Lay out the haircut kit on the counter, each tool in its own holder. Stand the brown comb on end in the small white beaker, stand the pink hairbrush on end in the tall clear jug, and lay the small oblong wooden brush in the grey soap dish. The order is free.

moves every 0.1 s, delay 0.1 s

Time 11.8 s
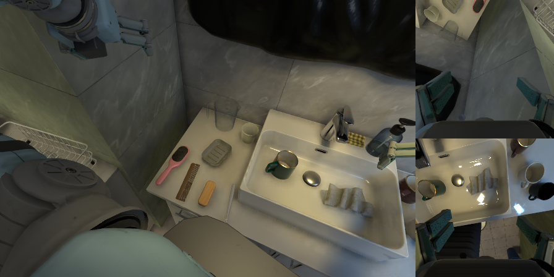C551 R622612303500600500581500441120e588573257 L453556346494573568402508483120e400526292

hold
R500502500 L500502500e500502500
R500508500e500509500 L500508500e500509500
R500517500e500517500 L500517500e500517500
R500523500e500523500 L500523500e500526502
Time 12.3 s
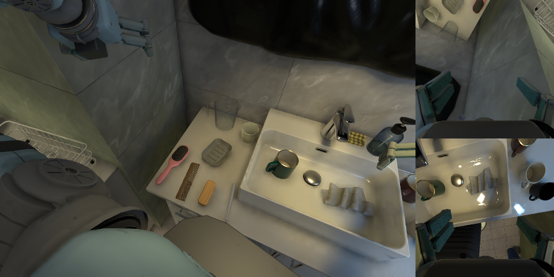C551 R622613303500600500581500441120e588574257 L453557346494573568402508483120e400527293

R500526500e500525500 L499527500e499535508
R500524500e500523500 L499524500e500530505
R500522500e500522500 L499522500e500523501
R500519500e500521500 L499520499e500518498
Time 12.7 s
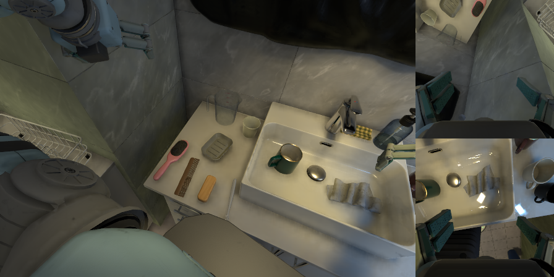C552 R622614303500600500581500441120e588574256 L453558346494573568402508483120e399530295

R500519499e500521500 L500519499e500516496
R500514499e500518501 L500514499e501506489
R500506500 L500506499e501500491
hold
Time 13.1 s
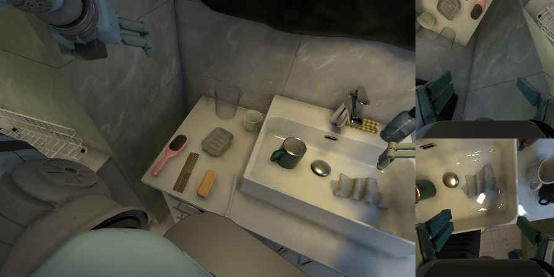C552 R622612303500600500581500441120e588573257 L453556346494573568402507483120e399526292

hold
hold
hold
L503508502498501501472
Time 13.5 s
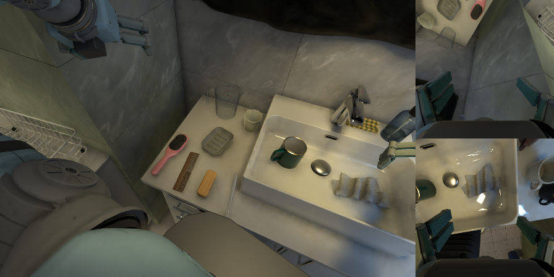C551 R622612303500600500581500441120e588573257 L453556346494573568402508483120e400526292

L505518503496502502460
L508531504494504502460
L510541504491505503460
L511548504489506504462
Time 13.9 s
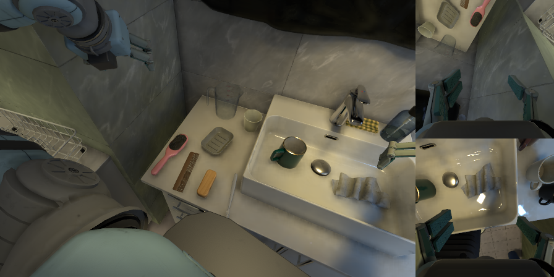C551 R622612303500600500581500441120e588573257 L456569347495579561401503488073e401536302

L512551501489508505500e513562532
L513550497490509504500e510547521
L512550496490509504500e507534509
L511549494490509503500e512548508
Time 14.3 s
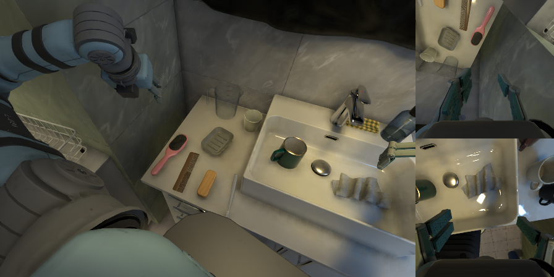C552 R622612303500600500581500441120e588573257 L462591347496587549400496501056e406555311

L512550492490509502500
L512552491490508502500
L511552489490507501500
L511551488490506501500
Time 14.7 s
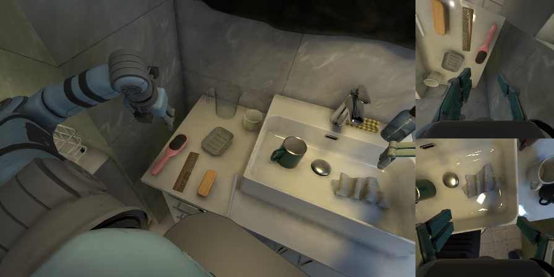C552 R622612303500600500581500441120e588573257 L467613344500593535401494514056e412581311

L510550487490505501500
L510550485490505500500
L509551484490505500500
L509551484489505501500
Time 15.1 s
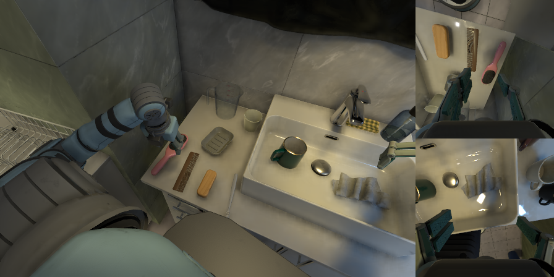C551 R622612303500600500581500441120e588573257 L471635338501598521402496522056e421602301

L509549483489505501500
L509545483490505501500
L509541483491505501500
L507531487493504501500
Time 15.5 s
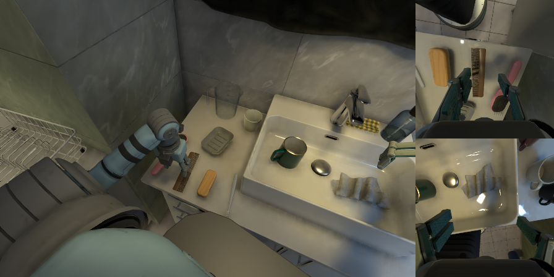C551 R622612303500600500581500441120e588573257 L475656331500600504404499529056e432616290

L505520491496503500500
L503510495498501500500
hold
hold
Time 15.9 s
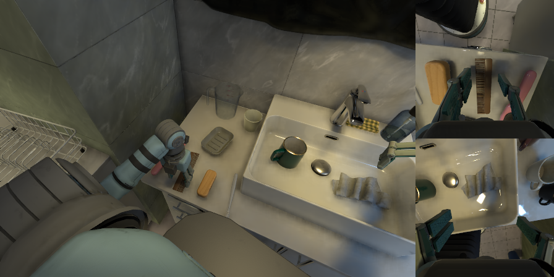C551 R622612303500600500581500441120e588573257 L476661329500600500405500532056e435618288

L500500500
L500502499
L501504499
L502505498500501500500
L502505498
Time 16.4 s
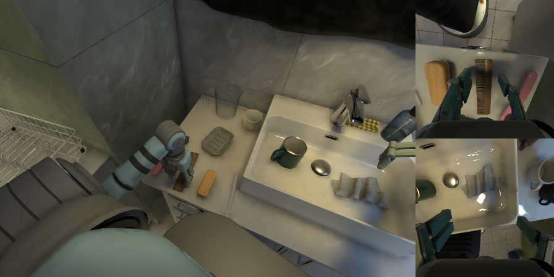C551 R622612303500600500581500441120e588573257 L476662328500600500405500532056e436619287

L501505499
L501505500
L500505500
L500505500
